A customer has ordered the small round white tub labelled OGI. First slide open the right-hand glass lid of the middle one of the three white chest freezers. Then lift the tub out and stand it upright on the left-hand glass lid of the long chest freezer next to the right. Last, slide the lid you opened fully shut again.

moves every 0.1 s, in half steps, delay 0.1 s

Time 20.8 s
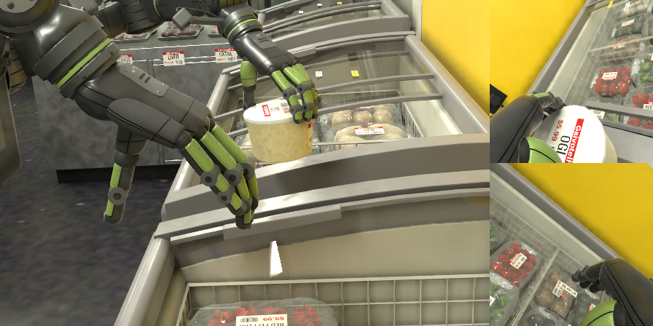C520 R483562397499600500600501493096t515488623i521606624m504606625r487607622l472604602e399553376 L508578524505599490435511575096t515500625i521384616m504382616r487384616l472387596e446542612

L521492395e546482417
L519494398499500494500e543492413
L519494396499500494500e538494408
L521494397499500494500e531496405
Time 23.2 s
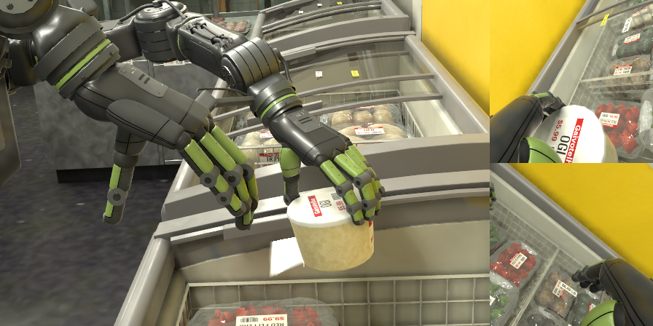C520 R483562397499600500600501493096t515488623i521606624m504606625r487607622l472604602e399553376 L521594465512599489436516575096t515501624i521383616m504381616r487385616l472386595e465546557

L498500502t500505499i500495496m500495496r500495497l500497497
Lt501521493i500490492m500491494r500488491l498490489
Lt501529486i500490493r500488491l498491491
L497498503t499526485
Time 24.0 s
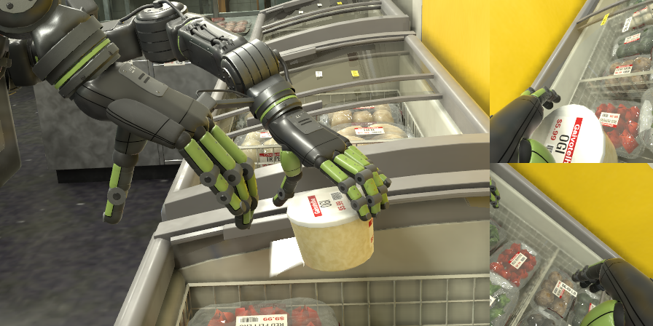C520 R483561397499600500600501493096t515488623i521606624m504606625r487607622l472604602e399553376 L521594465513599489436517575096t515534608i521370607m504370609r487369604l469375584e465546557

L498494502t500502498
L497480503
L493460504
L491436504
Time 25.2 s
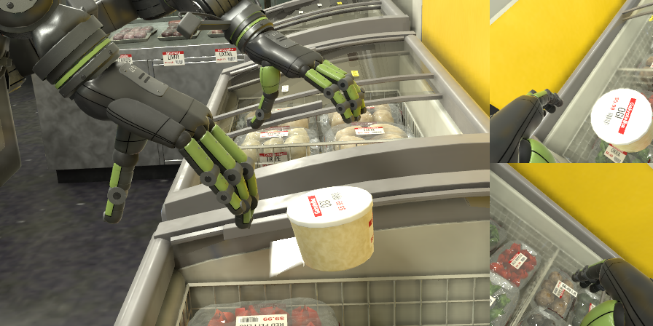C520 R483561398499600500600501493096t515488623i521606624m504606625r487607622l472604602e399553376 L517571489516598489420519557096t515532610i521376612m504376613r487375609l471380590e459531579

L494508606497468503500t501494504i500512508m500512508r500512508l501510508e472494571
L494510608496468501500t500496503i500512507m500512506r500512507l500511508e470502572
L495510610498470500500t500496502i500513505m500512503r500513504l500510506e467506568
Re498494498 L494512608498470500500t500496502i500514503m500512501r500513502l500510505e467508564
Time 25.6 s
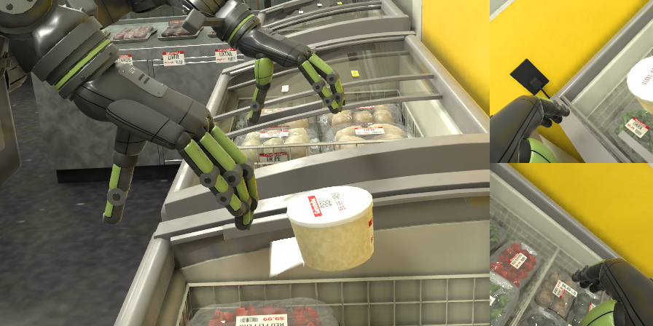C520 R483562397499600500600501493096t515488623i521606624m504606625r487607622l472604602e399553376 L517572512517598490409520535096t515521618i521390623m504391624r487390620l472394601e453529596

L496512607498468500500t500491504i500510501m500513500r500513500e466510560
L496510605498468500500t500490505i500512500m500513501r500512500l500502501e463512557
L494512606498468502500t500489504i500511500m500513500r500512500e461514555
L494512606496470501500t500489502i500511500m500512500r500512500l501510504e460520553
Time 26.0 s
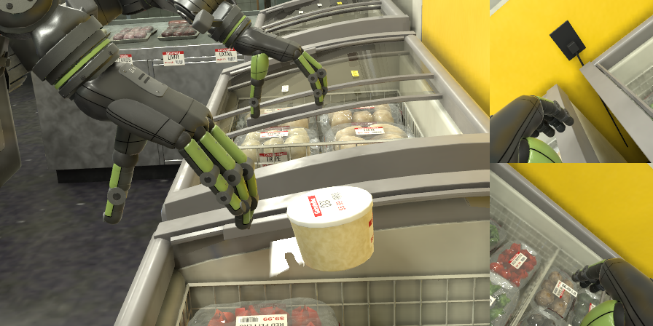C520 R483562397499600500600501493096t515488623i521606624m504606625r487607622l472604602e399552376 L516575536520598492403520512092t515514622i521406626m504407625r487406621l472403606e444532610

L496512605496470501500t500488501i500512500m500512500r500512500l501522504e459518550
L494514608498468500500t500490500i500512500m500512500r500512500e459518546
L494510606498468500500t500491499i500512500m500511500r500511500l500512500e458520542
L496512605498468500500t500490500i500505500m500505500r500505500l500501499e461524537
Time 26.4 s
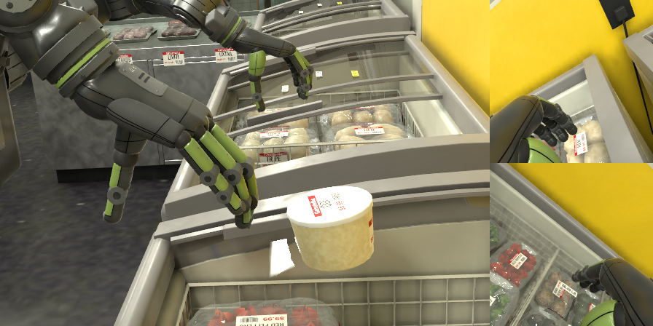C520 R483561398499600500600501493096t515488623i521606624m504606625r487607622l472604602e399552376 L514579562521598495403520485059t515498625i521423626m504424625r487423622l473423610e435536621

L496512605498468500500t500489500i500504500m500504500r500504500l500503500e457522538
L496510605496470501500t500488500e460518531
L496510605498470500500t500489500e461520529
L494512606498468500500t500496500i500503500m500501500e464520524
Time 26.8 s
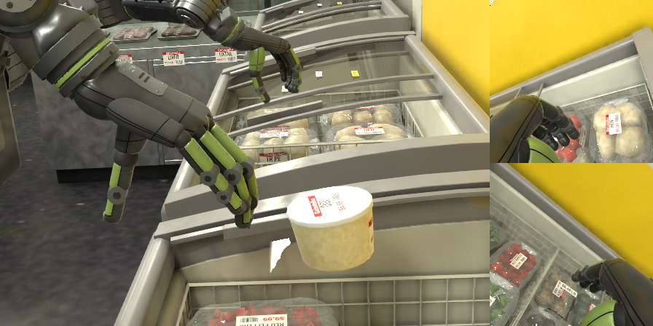C520 R483561398499600500600501493096t515488623i521606624m504606625r487607622l472604602e399552376 L514582585522598497409519462041t515485625i521429626m504429625r487428622l473427610e425541629

L494512606498468500500t501485497i500509498m500504499e466520522
L496510605498468500500t500495500i500502500m500501500e467518519
L495512603496468501500t501484497i500505499m500503499e474514514
L496512605498468498500t499503501i500495501m500497501e478512511
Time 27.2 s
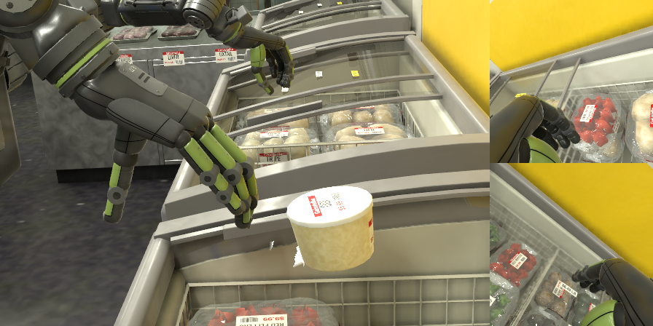C520 R483561398499600500600501493096t515488623i521606624m504606625r487607622l472604602e399552376 L513585609521598500421517441026t516474624i521434625m504432625r487429622l473427610e418545634

L496510605498468498500
L493510604498468500500
L493512604498468500500i500498500
L495512603498468500500
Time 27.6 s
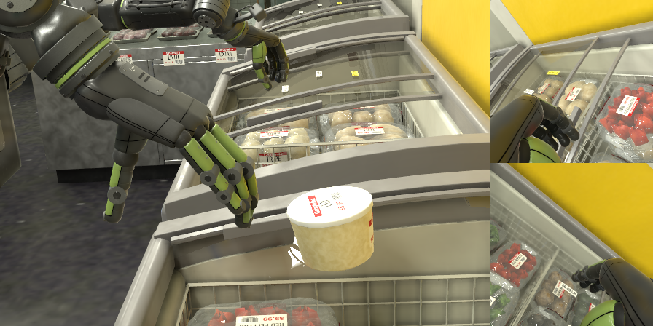C520 R483561398499600500600501493096t515488623i521606624m504606625r487607622l472604602e399552376 L512588632521598503438515423031t515476624i521430625m504429626r487429622l473427610e413548636

L497512601498468498500
L496518589498470498500
L499524574498472500500
L502536557498484500500e515500495
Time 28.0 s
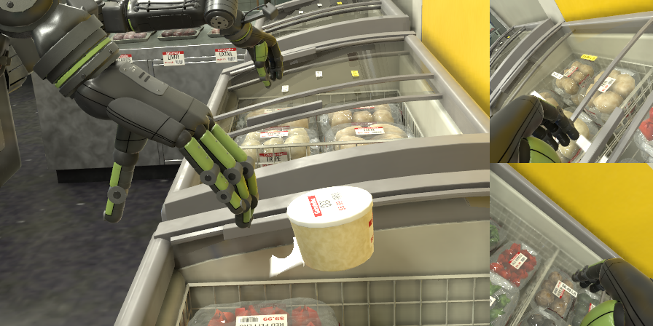C520 R483561398499600500600501493096t515488623i521606624m504606625r487607622l472604602e399552376 L511591651521598504455513412032t515477624i521430625m504429626r487429622l473427610e413550636

L504546540e505500497
L503554526502498498500
L505558513
L506552507
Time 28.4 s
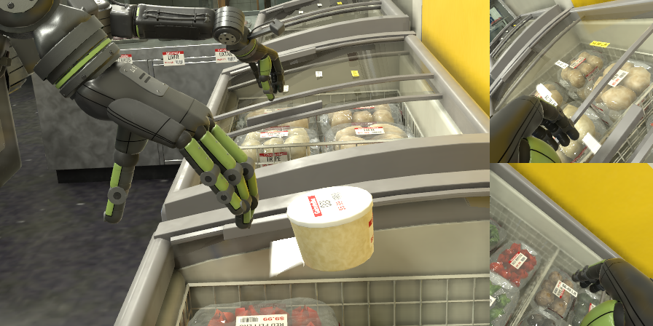C520 R483561398499600500600501493096t515488623i521606624m504606625r487607622l472604602e399552376 L512603661520598505462513408032t515477624i521430625m504429626r487429622l473427610e416550635

L505540503
L502530500
L502524500
L500514500
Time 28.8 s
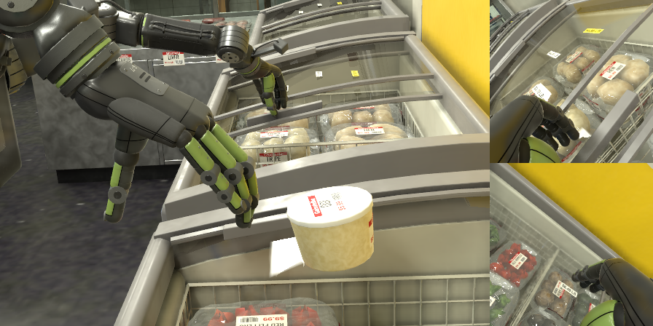C520 R483561398499600500600501493096t515488623i521606624m504606625r487607622l472604602e399552376 L514612662520598505462513408032t515477624i521430625m504429626r487429622l473427610e419553635

hold
Lt501500500
hold
Lt501494500i500506500m500507499r500506500l500505500
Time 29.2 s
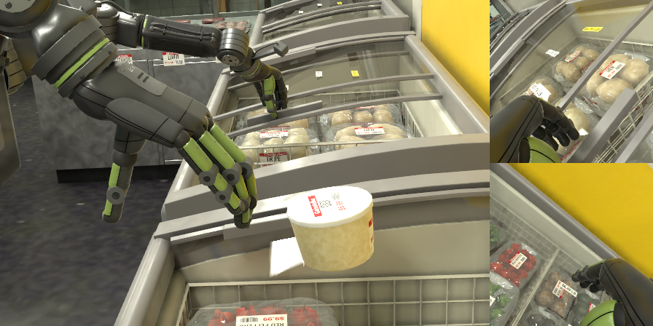C520 R483561398499600500600501493096t515488623i521606624m504606625r487607622l472604602e399552376 L514613662521598505462513408032t514477624i521430625m504429626r487429622l473427610e419553634

Lt501489500i500512500m500513499r500512500l500511500
Lt501491500i500512500m500513500r500512500l500512500
Lt501497499i500500499m500498500r500504500l500504499
Lt502485495i500502498m500497499
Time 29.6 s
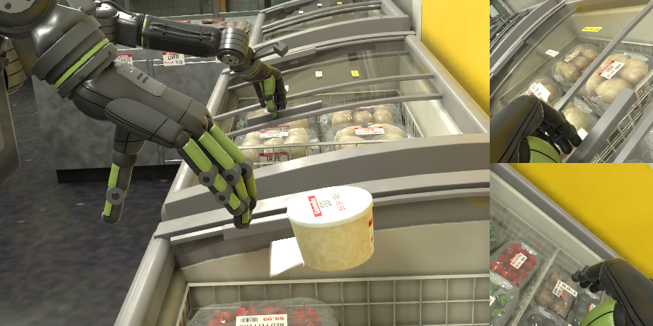C520 R483561397499600500600501493096t515488623i521606624m504606625r487607622l472604602e399552376 L514613661521598505462513408017t514473625i521441626m504441625r487440622l472438610e419553634

Lt504471489i499508495m500500497
L498502502t505462483i499515493m500507496l500499500
Lt505466484
L500498502t505468485i500520492m500507498r500504500l500503500
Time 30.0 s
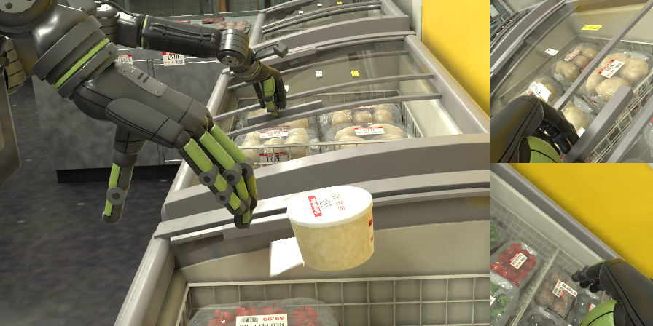C520 R483561397499600500600501493096t515488623i521606624m504606625r487607622l472604602e399552376 L514614661520598505462513408011t515466622i520438624m504441622r487438622l472436609e419553634

L500498490i500522492
L498498472l500503500
L498498443t504470486i499525491m500508498r500502500l500502500
L497498419i499527490m501509497
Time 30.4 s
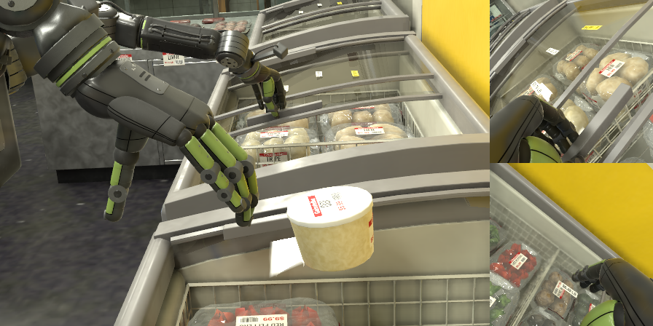C520 R483561398499600500600501493096t515488623i521606624m504606625r487607622l472604602e399552376 L513614658521598506463514408010t515463622i520436625m504440623r487442622l472439609e419553635

R497500497 L495498401e513490493
L493500389
L497500382t501471486i496527488m500509496
R501500496 L499500382
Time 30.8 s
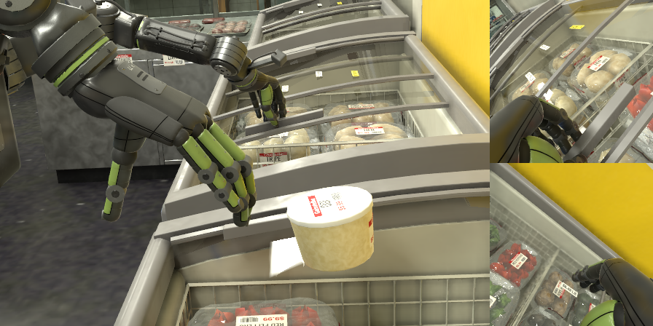C520 R483561398499600500600501493096t515488623i521606624m504606625r487607622l472604602e399553376 L512613642521598507464514408010t518464623i525436626m505442624r487443622l472440609e420552634

R502500498 L498500386
L496500384498504502500e542488475
L496500384e550486467
L496500386e551488463
